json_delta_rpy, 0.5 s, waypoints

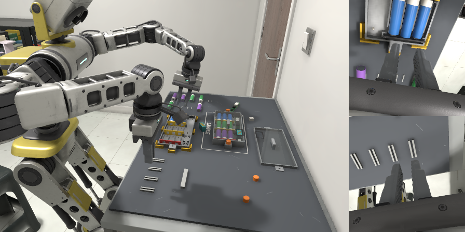R 360 -310 120, 0 1 -100, -17 -98 -1, 15. L 455 111 87, -20 3 -98, -96 17 20, 22. Base. Camera 421 -857 516, 0 89 -45, 100 0 1

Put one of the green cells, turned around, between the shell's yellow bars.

{"right": {"position": {"x": -0.2, "y": 0.5, "z": 0.4}, "rotation": {"roll": -0.1, "pitch": -0.1, "yaw": 0.0}}, "left": {"position": {"x": -46.7, "y": 107.6, "z": -5.4}, "rotation": {"roll": -1.5, "pitch": -10.8, "yaw": 0.2}, "grip": 0.29}, "base": {"forward": -0.2, "left": 0.0, "turn_left": 0.0}}
